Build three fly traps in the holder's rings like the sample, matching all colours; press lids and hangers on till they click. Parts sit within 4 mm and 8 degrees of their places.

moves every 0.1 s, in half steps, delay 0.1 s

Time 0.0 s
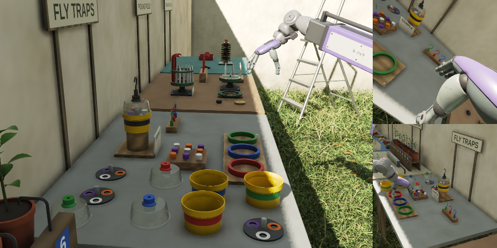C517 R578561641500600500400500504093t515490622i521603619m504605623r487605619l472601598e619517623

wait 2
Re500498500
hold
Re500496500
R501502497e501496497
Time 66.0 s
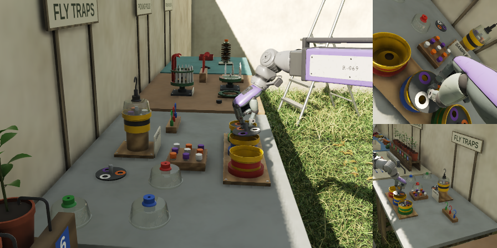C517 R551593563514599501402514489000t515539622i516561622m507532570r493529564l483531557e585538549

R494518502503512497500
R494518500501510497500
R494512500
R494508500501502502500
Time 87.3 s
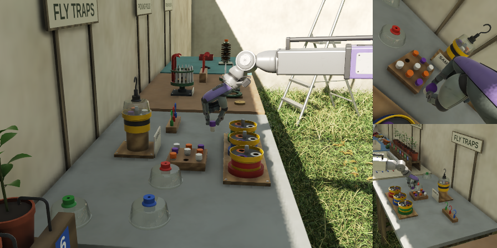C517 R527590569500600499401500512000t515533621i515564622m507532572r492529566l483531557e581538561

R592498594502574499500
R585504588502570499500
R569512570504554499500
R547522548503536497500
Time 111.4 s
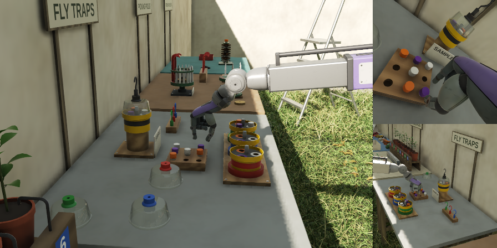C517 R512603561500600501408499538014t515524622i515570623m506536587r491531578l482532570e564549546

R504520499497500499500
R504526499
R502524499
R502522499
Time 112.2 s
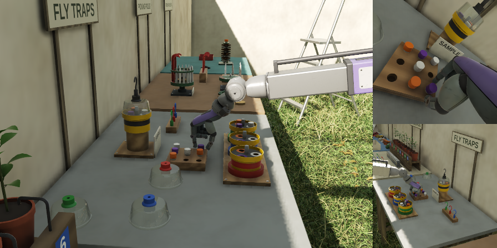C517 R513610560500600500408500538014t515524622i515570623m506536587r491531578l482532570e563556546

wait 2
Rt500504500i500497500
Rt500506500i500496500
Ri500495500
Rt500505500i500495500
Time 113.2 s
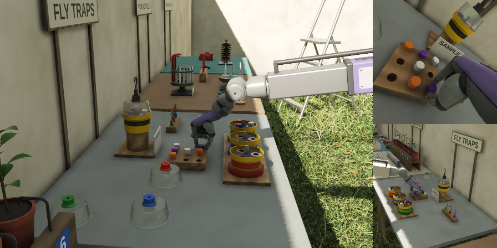C517 R513610560500600500408500538004t515531622i516564622m506536587r491531578l482532570e564556547

Rt502515494i502485496m501498496l502499496
Rm501498496r500499496
R500488500m500498496r500499496l502500496
R500470500i502485496m500498496r500499496l502500496
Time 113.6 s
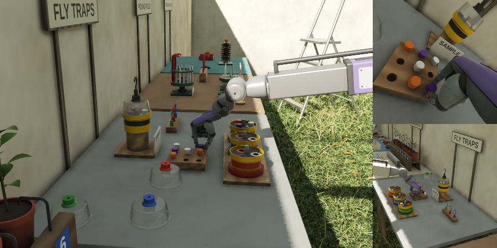C517 R513610560500600500408500538001t515533621i516564622m507534582r492530574l483531566e563555547

R504446501m500499496r500499496l501499496
R513426500m500499496r500499496l501499496
R531418498500504500500m500499496r500499496l500499496
R558422496500510500500m500499496r500499496
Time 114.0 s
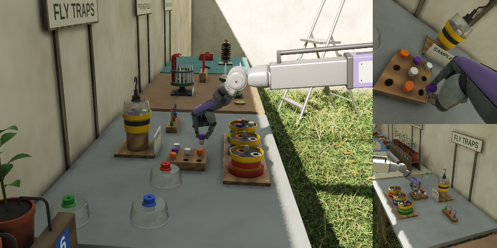C517 R515597560500600500408500539001t515533621i516564622m507533577r492529570l484530560e566544546

R584438494500514500500m500499496r500499496l500500498
R607458493500516500500m500499496r500500496l500501498
R613484493500516500500
R605506493500514500500m500500497r500500497
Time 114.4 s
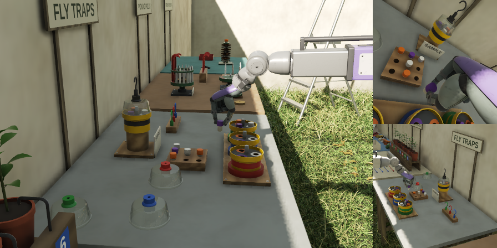C517 R534588559500600500413500549000t515533621i516564622m507532573r492528566l483531557e585537542

R578520496500512500500
R549530497m500501498r500500497
R523526499499504498500
R509514501
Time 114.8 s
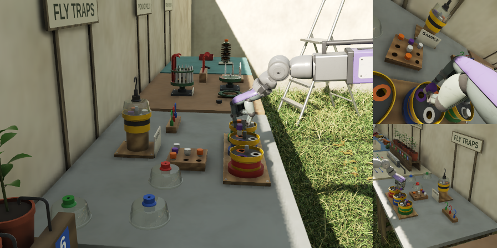C517 R545593558499600500416500554000t515533621i516564622m507532570r492528564l483531557e595541539

R503502501
hold
hold
R502508499501500504500
R503518497502500506500
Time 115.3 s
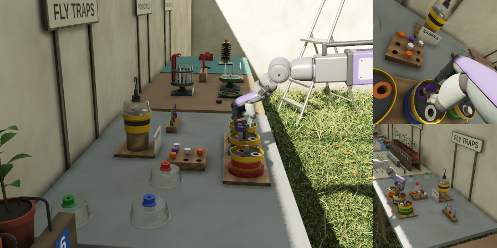C517 R546594558500600500416500554001t515533621i516564622m507533570r492528564l483531557e596541539

R503528497
R502530499
R503530501
R503522501
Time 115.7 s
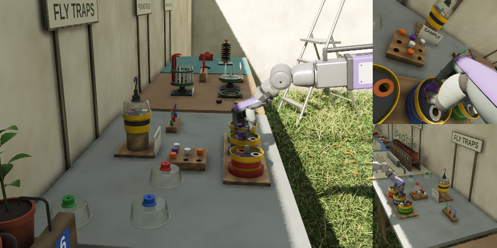C517 R546599557498600500416498554001t515533621i516564622m507533570r492528564l483531557e596546539

R503512501
R503504501
hold
hold
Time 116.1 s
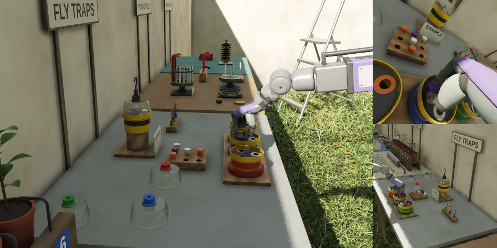C517 R546602558497600501416498554001t515533621i516564622m507533570r492528564l483531557e597548539

Rt501509497i502488497
R500496500t500503499i500496499r500500499
Rt500499500i500501500r500500501
Rr499500500
R503498501i500501500r500500499
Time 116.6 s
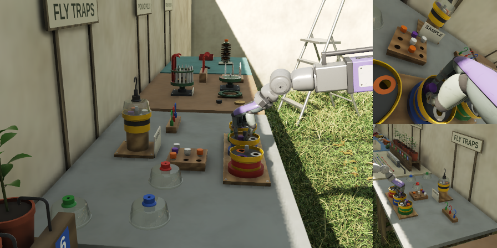C517 R546602558497600501416498554003t515531622i515565622m507533570r492528565l483531557e596548539

Rt500499500i500501500r500500499
Rt500498500i500502500
R500496500t500497500i500503500
R498482501i500502500m500500501r500500501
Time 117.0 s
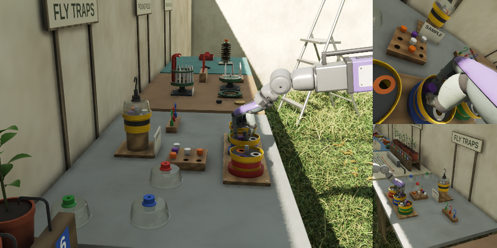C517 R546601558497600500416498554006t515529622i516567622m507533570r492528565l483531557e597548539

R491466499500504500500t501496500i500502500m500502505r499501506l500500502
R465458495500512500500t500497500i499502500m500501510l500500509
R434462490498522501500t500497500m500500510l500500506
R405478487498532501500m499502509r500501504l500501506
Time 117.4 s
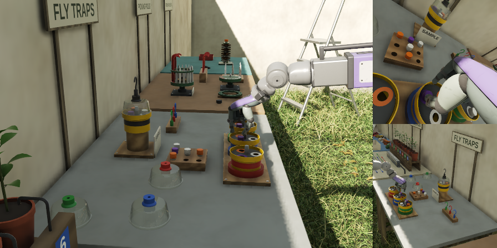C517 R539594556498600500420498560011t515525622i515570622m507533579r492529571l483531563e589542537

R388492484499538498500r500501503
R377506483499540498500m499503505r500501503
R379516483499540498500r500501503l500500502
R392524485500536500500r500501503l500500502
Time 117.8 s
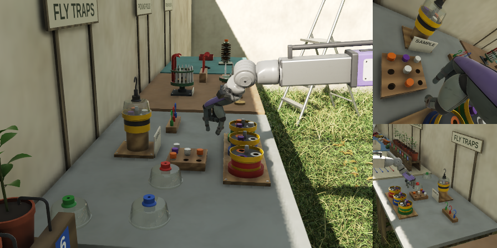C517 R515595553499600500440500580013t515525622i515570622m506536585r492530575l483531565e560543530

R409530485500530500500m500500502r500501503l500501502
R440534490500520500500l500501505
R465530495500512500500
R487518498
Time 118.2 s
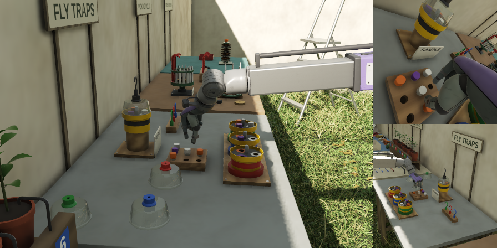C517 R501602551500600500453500588013t515525622i515570622m506536587r492532578l482532570e542549526

hold
R503500501500500500500
hold
hold
R503508501
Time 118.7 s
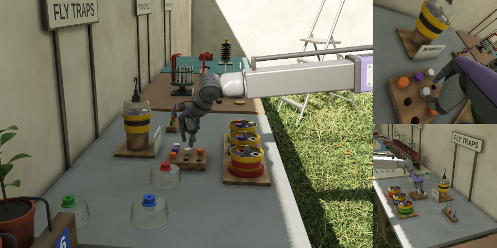C517 R500603551500600500454500589013t515525622i515570622m506536587r492532579l482532570e542550525

R505520503
R505526503
R504524501
R502520499
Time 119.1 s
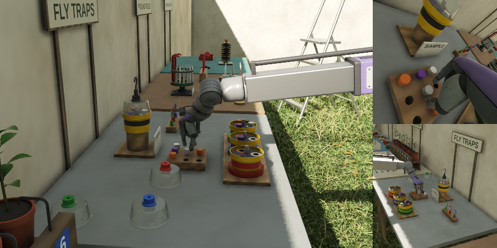C517 R501608551500600500454500589013t515525622i515570622m506536587r492532579l482532570e542554526

R502516499
hold
R503502501
hold
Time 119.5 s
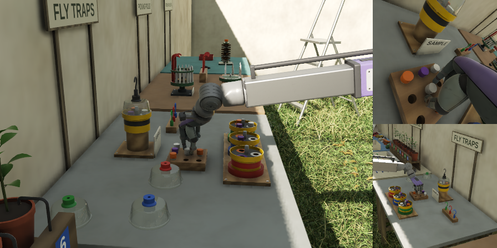C517 R501610551500600500454500589013t515525622i515570622m506536587r492532579l482532570e542556525

hold
Rt500503500i500501500
Rt500504500i500500501
hold
Rt500504500i500498500
Ri500495500
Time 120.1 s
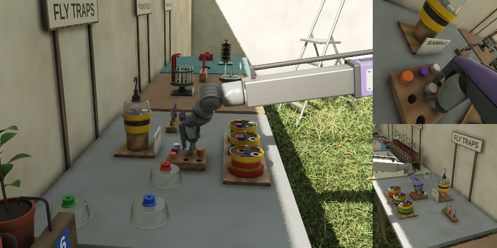C517 R501610551500600500454500589010t515528622i515570623m506536587r492532579l482532570e542556526

Rt500503500i501494499
Rt500503501
Rt500503501
Rt500502499i500501500
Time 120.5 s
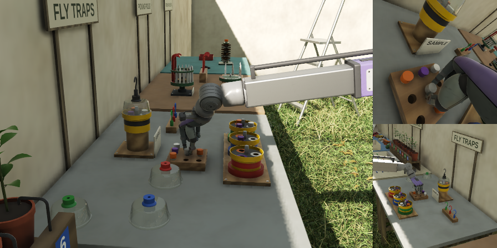C517 R501610551500600500454500589004t515531623i516565622m506536587r492532579l482532570e542556526

Rt501506497i500496500m500499497r500499496l500500498
Rt501509496i501492499m500498496l501499496
Ri501490498m500498496r500499496
R503486501t501508498i502489498m500498496r500499496l502499496
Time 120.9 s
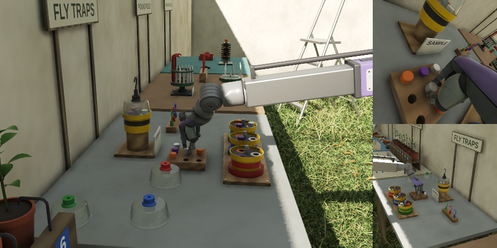C517 R501610551500600500454500589001t515533621i516565623m506534584r492531576l483531567e542556526

R503468501t501509498m501498496r500499496l502500496
R507442502500502500500t501510497m501498496r500499496l501500496
R516418503500506500500t501511496i501489497m500499496r500499496l501499496
R539408509500514500500t501512496i501487497m500499496r500499496l500499496
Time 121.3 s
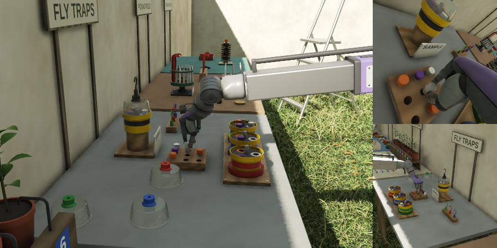C517 R502600551500600500455500590000t515533621i516564623m507532579r492530572l484531562e543547526

R568410514500522500500t501513496i501486497m500499496r500499496
R592424518500532500500t501514495i502485496m500499496r500499496l500500498
R610442521500538500500m500499496r500499496l500501498
R619462524499542498500t501515495m500500497r500500496
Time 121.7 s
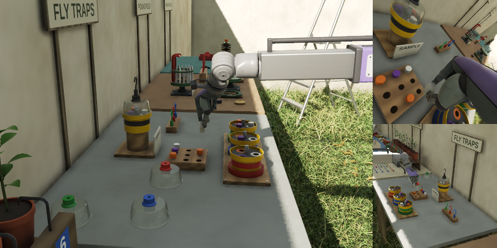C517 R519585554499600500474500597000t515533622i515564622m507531574r492528567l483530558e555534526

R626478526499546498500m500500497
R626492526501546497500
R626506526501546497500t502515495m500501498r500500497
R613520524499540498500
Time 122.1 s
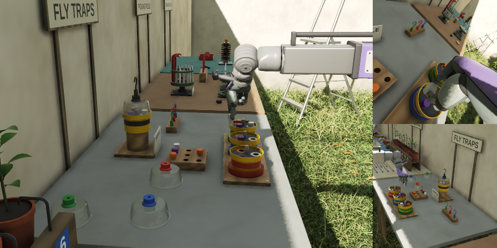C517 R543583559499600500505500600000t515533622i515564622m507532571r492529565l483531557e571532528

R593536520499534498500
R561544514499522498500
R532546507
R511534503
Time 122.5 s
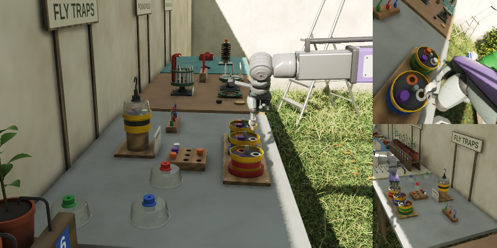C517 R557591562500600499521501598000t515533622i515564622m507532571r492528564l483531557e580539530

R503518501
hold
hold
hold
R504508499503502503500
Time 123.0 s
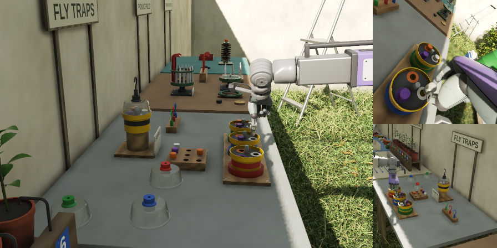C517 R557593562500600499521501598000t515533622i515564622m507532571r492528564l483531557e580541530

R505518496504502505500
R503528497504500505500
R502532499
R503528501
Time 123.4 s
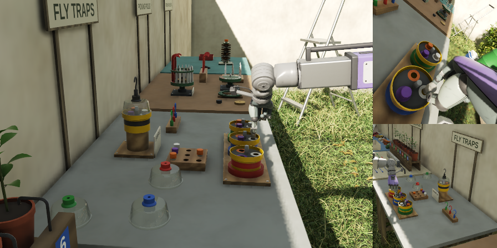C517 R557598562497600502522499598000t515533622i515564622m507532571r492528564l483531557e581546529

R503522503
R501512504
R501504502
hold
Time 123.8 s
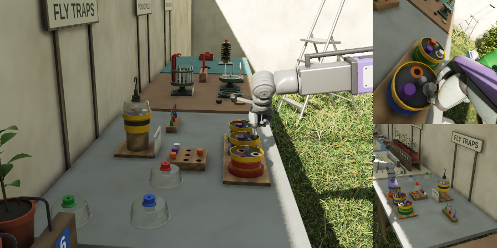C517 R557602562497600502522499598000t515533622i515564622m507532571r492528564l483531557e581548529

hold
Rt501508498i501493499r500500499
R502496499t499500500i500501500r500501500l501500500
Rt500499500r499500500l500500499
Rt500499500r500500499l499500500
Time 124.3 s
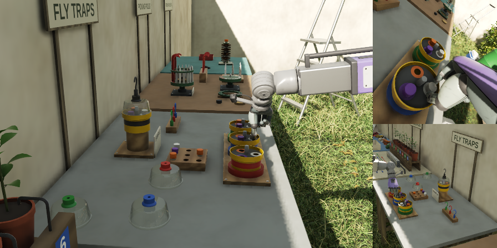C517 R557601562497600502522499598001t515533622i515566623m507532571r492529565l483531556e581548529

Rt500499500i500500499r500500499l500500501
Rt500499500i500501500l500500501
Rt500497499i500504500
R501496502
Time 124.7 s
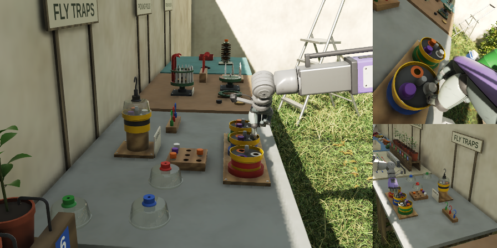C517 R557601562497600502522499598004t515531622i515567622m507532571r492529564l483531557e581548529

R498480501500498500500t501496500m500500504r500500503l500500502
R491462499500494500500t501495500i500502500m500500507r499501507l500500508
R470446491500482500500m500502511r499501505l500500506
R442440483500470500500t500498500m500503507r499502509l500501509
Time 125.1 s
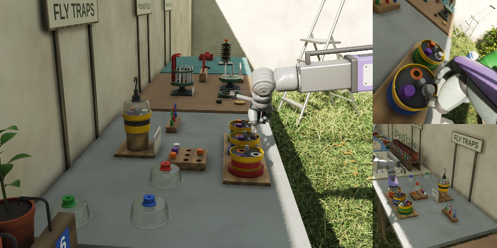C517 R557598562497600502520499598009t515527622i515570622m507532574r492529567l482531559e581545529

R412450474501456497500i500499501m500502505l500501505
R391468468501444497500m499501503r500501506l500502504
R379490464499438498500i500499500m499501503r500501503l500501502
R377502464497436499500m499501503l500501504
